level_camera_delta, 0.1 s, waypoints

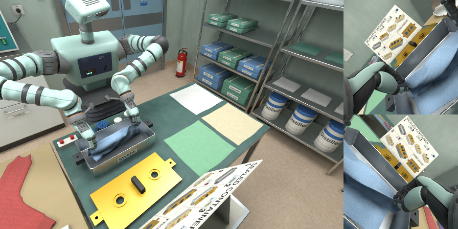R -283 600 480, 7 99 -8, 65 -11 -76, 0, tips 11 32 103, 18 41 105, 3 45 103. L -135 591 610, 8 99 -10, -65 13 75, 0, tips 13 -32 105, 17 -42 105, 3 -40 106. Base. Camera 1517, 4 65 76, 100 -6 0

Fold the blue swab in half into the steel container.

R510507489500500500500t503513495i498487494m500499500 L511509488500500500500t502482493i499512495m500504498 B500501500
